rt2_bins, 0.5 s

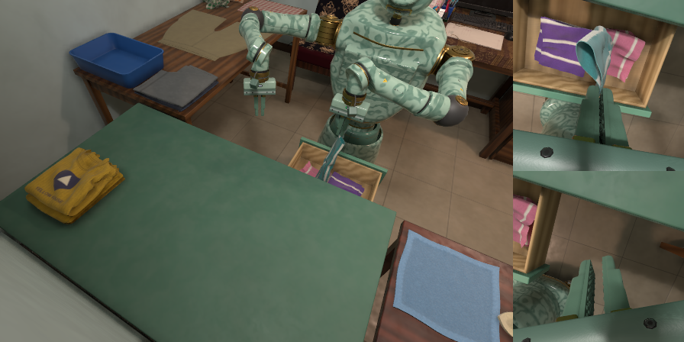R 569 -310 890, 20 16 -97, 51 -86 -4, 10. L 537 -11 909, 9 1 -100, 1 -100 0, 2. Base. Camera 1311 67 1541, -57 -29 -77, -49 87 3

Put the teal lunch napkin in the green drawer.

0 128 128 128 128 128 128 231 128 158 105 128 128 128 255 128 128 128
